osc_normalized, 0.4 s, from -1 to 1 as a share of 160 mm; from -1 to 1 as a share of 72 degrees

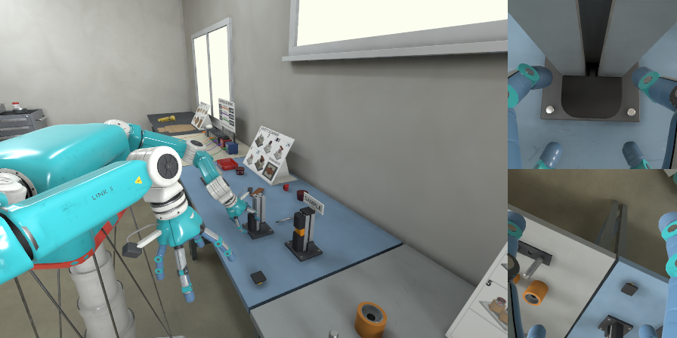R 420 -326 1088, 24 -3 -97, 0 100 -3, 126, tips 0 -73 123, 72 0 123, 0 72 123, -72 0 123. L 546 170 860, 51 21 -83, 82 -41 40, 84, tips 0 49 123, 50 0 123, 0 -48 123, -48 0 123. Base. Camera 506 -726 1450, 7 93 -37, 100 -7 0

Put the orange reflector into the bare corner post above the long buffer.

[0.000, 0.000, 0.000, 0.000, 0.000, 0.000, -1.00, 0.000, 0.000, 0.000, 0.000, 0.000, 0.000, 0.000, 0.000, 0.000, 0.000, 0.000, 0.000, -0.123, -0.049, 0.299, -0.018, 0.041, 0.061, -0.30, 0.000, -0.006, -0.002, -0.007, 0.000, 0.000, 0.000, 0.000, 0.000, 0.000, 0.000, 0.000, 0.000, 0.000, 0.000]
